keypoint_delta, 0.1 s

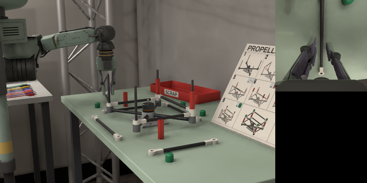R -138 339 1640, 1 100 0, -99 1 -17, 24. Base. Camera 389, -1 21 98, 100 3 0

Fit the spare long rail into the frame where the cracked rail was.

R500503500498500500498500500
